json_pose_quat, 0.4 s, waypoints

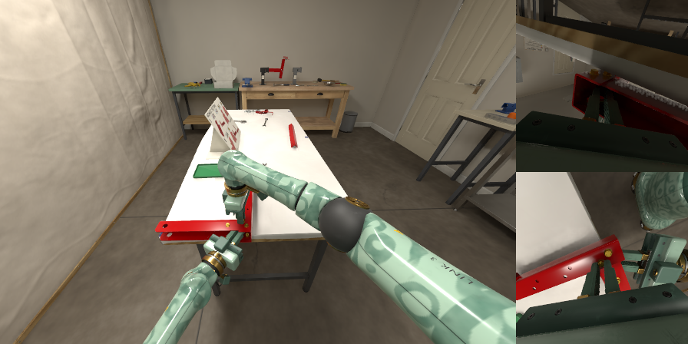R 558 56 77, -2 -3 -100, -98 18 1, 10. L 546 57 42, 87 -49 0, 49 87 -4, 10. Base. Head 0 35. Camera 178 0 533, 82 0 -57, 0 -100 0
{"right": {"position": [0.558, 0.056, 0.077], "rotation": [0.019, 0.640, -0.768, 0.007], "gripper": 0.010}, "left": {"position": [0.546, 0.057, 0.042], "rotation": [0.681, 0.165, 0.687, -0.194], "gripper": 0.010}, "base": [0.000, 0.000, 0.000], "head": [0.001, 0.612]}

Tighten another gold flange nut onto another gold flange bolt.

{"right": {"position": [0.562, 0.054, 0.078], "rotation": [0.014, 0.253, -0.967, 0.013], "gripper": 0.000}, "left": {"gripper": 0.000}}
